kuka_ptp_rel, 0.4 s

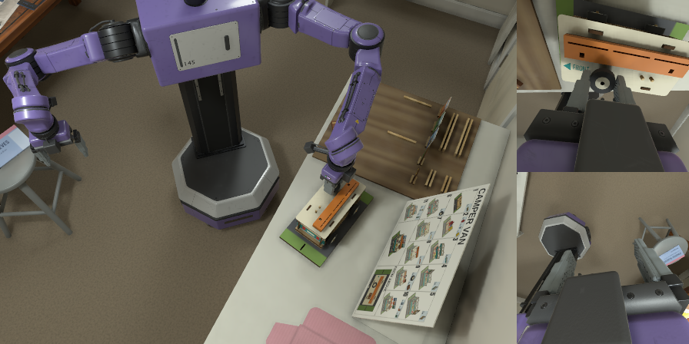R joints 134 108 68 124 -25 -152 82, 330 -460 231, 0 0 -100, 0 -100 0, 94. L joints 95 43 83 80 -52 -106 105, 587 251 149, 0 0 -100, 57 -82 0, 39. Torso joints 738. Base. Camera 1124 -91 1298, -48 11 -87, 27 96 -3

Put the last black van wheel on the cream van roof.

R: PTP_REL {A1 0.12, A2 0.08, A3 -0.22, A4 0.01, A5 -0.22, A6 0.12, A7 -0.14}
L: PTP_REL {A1 -0.32, A2 -0.04, A3 0.10, A4 -0.02, A5 -0.31, A6 0.22, A7 -0.07}
L: GRIP(29.0)
